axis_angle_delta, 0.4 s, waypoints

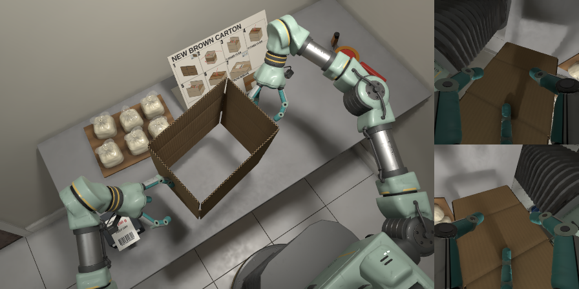R 555 -181 337, -33 53 -78, -75 35 56, 88, tips 0 -52 147, 45 26 147, -45 26 146. L 516 213 339, -23 -56 -79, 68 49 -55, 89, tips 0 52 147, 45 -26 146, -45 -27 146. Base. Camera 240 241 1252, 31 -25 -92, -63 -78 0

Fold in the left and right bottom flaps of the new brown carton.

right position: -0.1 0.3 0.1; rotation: -0.05 -0.06 1.00 0.5; gripper: 10.1; thumb: 0.0 0.0 0.0; index: 0.0 0.0 0.0; middle: -1.5 0.9 -0.1
left position: 0.0 -0.4 0.0; rotation: 0.76 0.07 -0.65 0.4; gripper: 10.1; thumb: 0.0 0.0 0.0; index: 0.0 0.0 0.0; middle: -1.6 -0.8 -0.2
base: 0.4 -1.6 -0.1
